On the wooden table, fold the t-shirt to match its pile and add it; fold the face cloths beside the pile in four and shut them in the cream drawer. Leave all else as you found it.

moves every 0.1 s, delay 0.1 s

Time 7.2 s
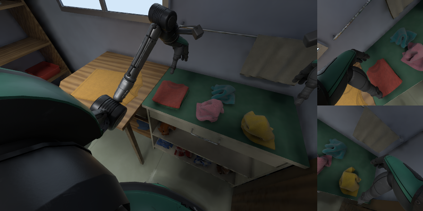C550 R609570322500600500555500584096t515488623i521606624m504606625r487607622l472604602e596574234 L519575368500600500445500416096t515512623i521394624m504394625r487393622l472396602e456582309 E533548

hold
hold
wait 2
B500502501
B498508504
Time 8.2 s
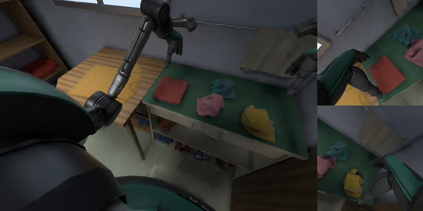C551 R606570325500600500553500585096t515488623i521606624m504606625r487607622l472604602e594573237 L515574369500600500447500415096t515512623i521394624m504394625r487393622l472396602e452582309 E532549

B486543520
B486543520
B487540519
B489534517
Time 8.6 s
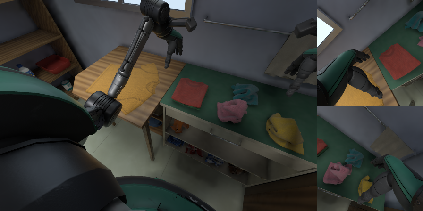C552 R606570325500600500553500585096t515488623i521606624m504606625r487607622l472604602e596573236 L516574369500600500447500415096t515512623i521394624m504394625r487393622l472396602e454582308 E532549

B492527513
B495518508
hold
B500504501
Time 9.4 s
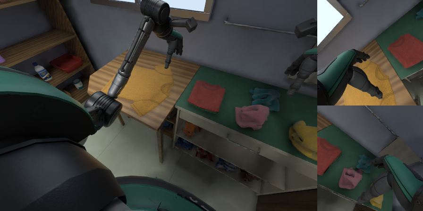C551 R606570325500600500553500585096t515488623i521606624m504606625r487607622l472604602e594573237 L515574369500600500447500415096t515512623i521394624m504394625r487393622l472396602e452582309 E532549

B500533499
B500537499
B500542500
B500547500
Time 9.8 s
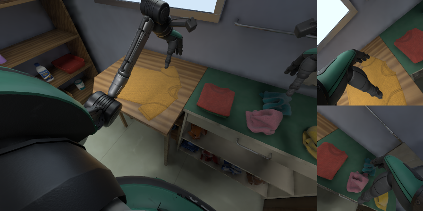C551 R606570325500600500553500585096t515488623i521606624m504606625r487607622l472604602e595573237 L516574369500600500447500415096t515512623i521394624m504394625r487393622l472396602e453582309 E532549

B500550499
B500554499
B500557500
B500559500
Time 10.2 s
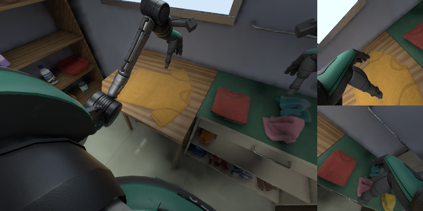C551 R606570325500600500553500585096t515488623i521606624m504606625r487607622l472604602e595573237 L516574369500600500447500415096t515512623i521394624m504394625r487393622l472396602e454582309 E532549

B500560500
B500561500
B500561499
B500561499
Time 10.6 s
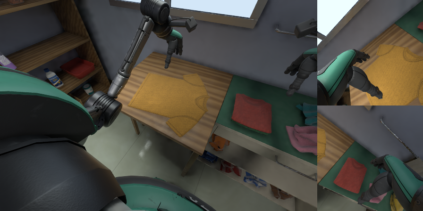C551 R606570325500600500553500585096t515488623i521606624m504606625r487607622l472604602e595573237 L516574369500600500447500415096t515512623i521394624m504394625r487393622l472396602e454582309 E532549

B500560500
B500558500
B500556499
B500553499
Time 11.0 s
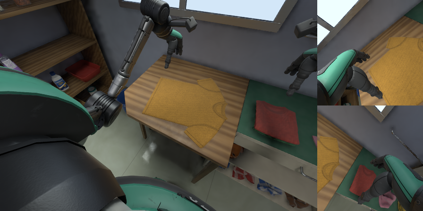C551 R606570325500600500553500585096t515488623i521606624m504606625r487607622l472604602e593573238 L516574369500600500447500415096t515512623i521394624m504394625r487393622l472396602e451582310 E532549

B500550500
B500546500
B500541500
B500536500
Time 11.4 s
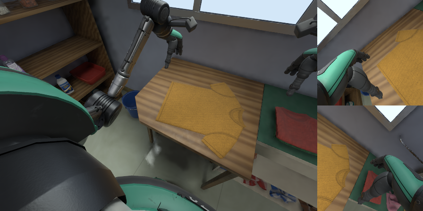C551 R606570325500600500553500585096t515488623i521606624m504606625r487607622l472604602e596573237 L516574369500600500447500415096t515512623i521394624m504394625r487393622l472396602e454582309 E532549

B500531500
B500525500
B500519500
B500513500
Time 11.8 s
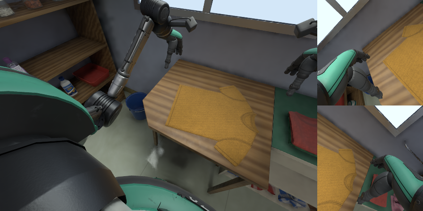C552 R606570325500600500553500585096t515488623i521606624m504606625r487607622l472604602e596573236 L516574369500600500447500415096t515512623i521394624m504394625r487393622l472396602e454582308 E532549

B500507500
hold
hold
hold
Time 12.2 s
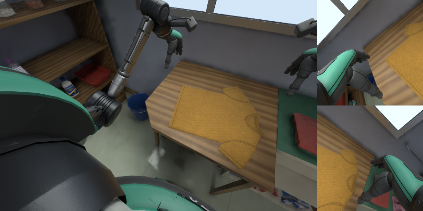C552 R606570325500600500553500585096t515488623i521606624m504606625r487607622l472604602e596573237 L516574369500600500447500415096t515512623i521394624m504394625r487393622l472396602e454582309 E532549

hold
hold
E497500
E481502
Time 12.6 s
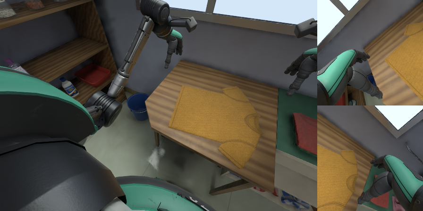C551 R606570325500600500553500585096t515488623i521606624m504606625r487607622l472604602e595573237 L516574369500600500447500415096t515512623i521394624m504394625r487393622l472396602e454582309 E532549

E452504
E421507
E401509
E400509
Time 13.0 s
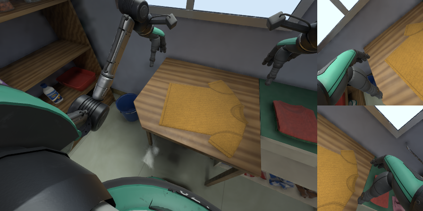C552 R589569340500600500539500592096t515488623i521606624m504606625r487607622l472604602e592573252 L492574370500600500462500408096t515512623i521394624m504394625r487393622l472396602e441581300 E522549

E421508
hold
hold
hold
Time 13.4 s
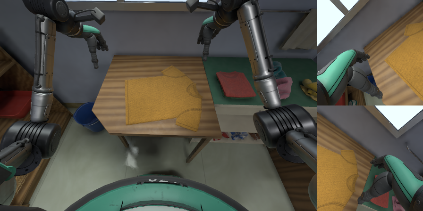C555 R543569365500600500503500600096t515488623i521606624m504606625r487607622l472604602e577572283 L442573357500600500497500400096t515512623i521394624m504394625r487393622l472396602e419581274 E501551

hold
hold
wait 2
B502500500
B508500501
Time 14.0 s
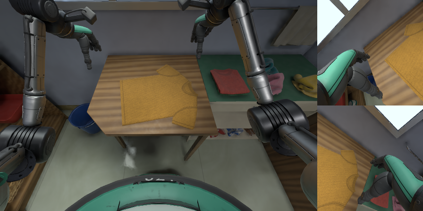C555 R540568366500600500501500600096t515488623i521606624m504606625r487607622l472604602e576572285 L439573356500600500499500400096t515512623i521394624m504394625r487393622l472396602e418580272 E500552

B516500502
B523500503
B526500503
B524500503
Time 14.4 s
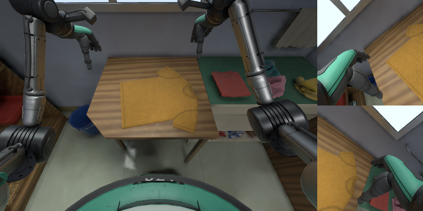C555 R540568366500600500501500600096t515488623i521606624m504606625r487607622l472604602e576572286 L439572356500600501499501400096t515512623i521394624m504394625r487393622l472396602e418581273 E500552

B517500502
B508500501
hold
hold
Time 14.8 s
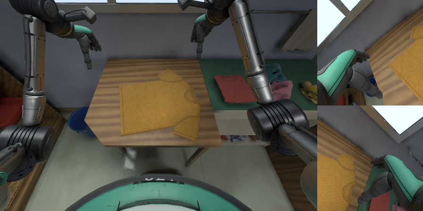C555 R540569365500600500501500600096t515488623i521606624m504606625r487607622l472604602e576572283 L439573356500600500499500400096t515512623i521394624m504394625r487393622l472396602e418580271 E500552

hold
hold
hold
hold
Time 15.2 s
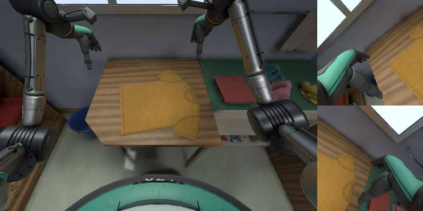C555 R540568366500600500501500600096t515488623i521606624m504606625r487607622l472604602e576572285 L439573356500600500499500400096t515512623i521394624m504394625r487393622l472396602e418581273 E500552

hold
hold
hold
R500508503500499500500r500499500l500499500 L502507502500499500500r500501500l500501501
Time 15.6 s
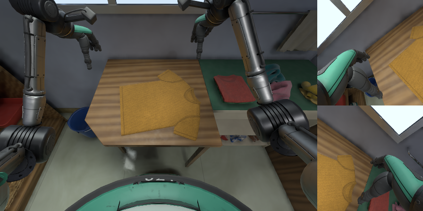C555 R540568366500600500501500600096t515488623i521606624m504606625r487607622l472604602e576572285 L439573356500600500499500400096t515512623i521394624m504394625r487393622l472396602e418580273 E500552

R500516505t500506502i500497501m500498500r500496500l500498501 L503515503t500494502i500503501m500502500r500504500l500503501
R501523506500498500500t500502501i500498501r500498500l500499501 L505522503500498500500t500498501i500502501r500502500l500501501
R501527507500497500500t500505501i500497501r500495500l500497502 L506525504500497500500t500495501i500503501r500505500l500503502
R501529508500497500500t500517503i500490502m500493500r500497500 L506527505500497500500t500483503i500510502m500507500
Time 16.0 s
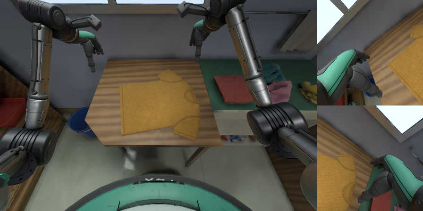C555 R540574367500600500499500600096t515491624i521604625m504605625r488604622l472603603e577574283 L440578357500600500501500400096t515509624i521396625m504395625r488396622l472398603e419583270 E500552

R501529509500497500500t500505500i500496500m500495500r500496500l500498501 L506527505500497500500t500495500i500504500m500505500r500505500l500501501
R501529509i500500499m500495500r500497500l500498501 L506528505500498500500m500505500l500502501
R500530508500498500500i500505498m500495500r500495500l500496502 L506528505500497500500i500495498m500505500r500505500l500504502
R500529508501497500500i500505498 L507527504501497500500i500495498m500504500
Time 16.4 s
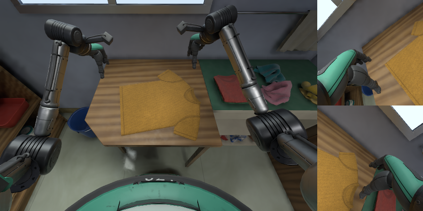C555 R540587371501600499495501600084t515498625i521594627m504599625r488599622l472599605e577577280 L443590359500600500505500400084t515502625i521406627m504401625r488401622l472400605e421586267 E500552

R500529508501497501500t500499499i500502498m500495500r500495500l500497501 L507527504501497500500t500501499i500498498m500505500r500505500l500504502
R501529509500497501500t500501499i500498498l500498501 L506527504500497500500t500499499i500502498
R501529509500497500500t500504500i500508498m500495500r500496500l500497501 L506527505500498501500t500496500i500492498m500505500r500504500l500504501
R501530509t500505500m500497500r500497500 L506527505500498500500t500495500l500502501
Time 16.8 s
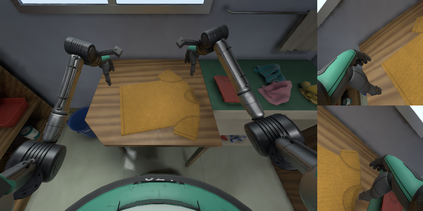C555 R540600375500600499490501600082t515497624i521595626m504594625r488594622l472595607e576580278 L446602361500600500510500400082t515503624i521406626m504406625r488406622l472405607e423589264 E500552

R500530508501498500500t500505500m500495500r500495500 L506527505500497500500t500495500m500505500r500504500l500503501
R501529508501497500500t500505500l500497501 L506528504501497500500t500495500r500503500
R501528508500497500500t500505500m500495500r500495500l500495501 L506528504501497500500t500495500m500504500r500505500l500504501
R500528509500497500500t500505500r500497500 L506527505500497500500t500495500m500503500l500503501
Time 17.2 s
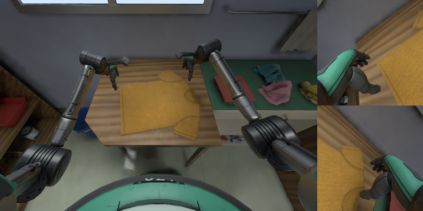C555 R541612378500600500487500599079t515502624i521603625m504589625r488590622l472593608e574581277 L448613363500600500513500401079t515498624i521397625m504411625r488410622l472408608e426591262 E500552

R500529509501497500500t500505500i500498501m500499500r500502500l500502500 L506527505500497500500t500495500i500502501m500502500r500498500l500498500
R501529509501498500500t501517499i500491502m500496499r500503500l500503500 L506527505500497500500t500483499i500509502m500505499r500497500l500498500
R501528508501498500500t500503500i500497500m500496500r500496500l500495500 L506526504t500497500i500503500m500504500r500505500l500505500
R501522506500498500500t500501500i500494499r500495500l501494501 L505521503501498500500t500499500i500506499r500505500l500505501
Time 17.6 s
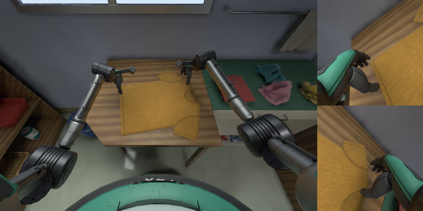C555 R541626383500600499482501598066t515511624i521599626m504585625r488589622l472592608e571581279 L451627366500600499518499402066t515489624i521401626m504415625r488411622l472409609e430593262 E500552

R501516504500498500500i500493498r500495500l500495500 L504515502i500507498r500505500l500505500
R500508503i500490499r500498500 L502508501i500509499r500502500
Ri500489500 Li500511500
Rt500506500i500498501m500498500 Lt500494500i500502501m500502500
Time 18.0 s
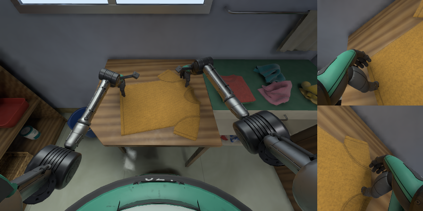C555 R541634385500600499479501598058t515512624i521589625m504582625r488583622l472584609e569579280 L453634367500600500520500402059t515488624i521410625m504418625r488417622l473416609e432593261 E500552

Rt500499500i500498500m499500500 Lt500501500i500503500m499500500
Ri500497500m500501500 Li500503500m500499500
Rm500501500 Lm500499500
R499502500 L500502500
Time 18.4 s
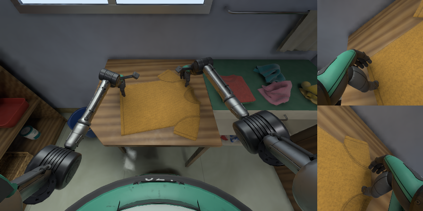C555 R541634385500600500479500598055t515513624i521584625m504581625r488583622l472584609e569579280 L453634367500600500520500402055t515487624i521416625m504418625r488417622l473416609e432593261 E500552

R498506500 L500506499
R498508499 L501509499
R498509499 L500510499
R498508500 L500507500
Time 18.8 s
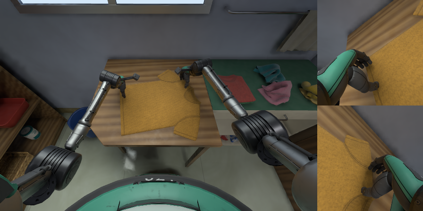C555 R541636385500600500479500598055t515512624i521582625m504582625r488583622l472584609e568580280 L453636367500600500520500402056t515488624i521418625m504418625r488417622l473416609e433594261 E500552

hold
hold
hold
R500500499
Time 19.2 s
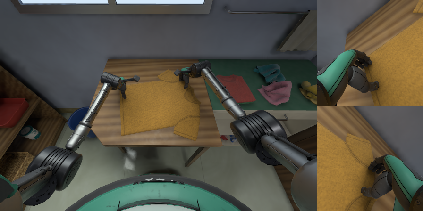C555 R540638385500600500479500598055t515512624i521582625m504582625r488583622l472584609e567580281 L453638367500600500520500402056t515488624i521418625m504418625r488417622l473416609e433594261 E500552

L500500500
R500501500 L500501500
R500502500 L500502500
R500503500 L500503499
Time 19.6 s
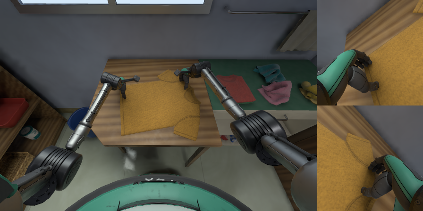C555 R540638385500600500480501598055t515512624i521582625m504582625r488583622l472584609e567580281 L453638367500600500520500402056t515488624i521418625m504418625r488417622l473416609e433594261 E500552

R500503500 L500504499
R500503500 L500503500
R500503500 L500503500
R500504499 L500503500
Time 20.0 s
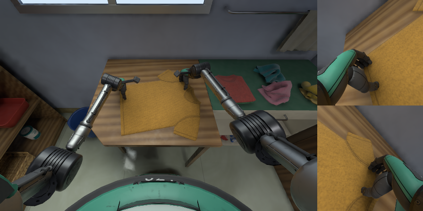C555 R540640385500600500479500598055t515512624i521582625m504582625r488583622l472584609e567580281 L453640367500600500520500402056t515488624i521418625m504418625r488417622l473416609e433594261 E500552

R500504499 L500504500
R500504500 Lt500499500i501500500
R500505500i501500500
hold
